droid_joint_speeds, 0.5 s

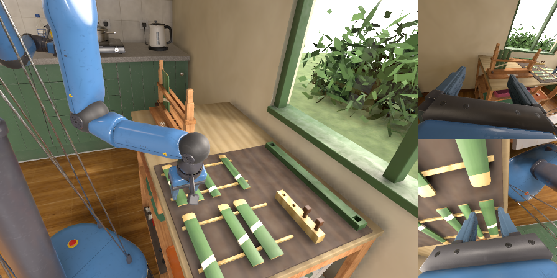R joints 86 -10 105 15 -110 -133, 148 -453 65, 22 26 -94, -76 65 0, 47. L joints 50 25 71 83 -107 94, 527 418 294, 54 -83 -14, -84 -55 0, 94. Torso joints 779. Base. Camera -319 -737 589, 78 35 -52, 45 -89 7

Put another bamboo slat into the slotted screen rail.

[0.01, 0.01, -0.07, 0.00, 0.06, -0.02, 0.50, 0.00, 0.00, 0.00, 0.00, 0.00, 0.00, 0.00, 0.000, 0.000, 0.000, 0.000]
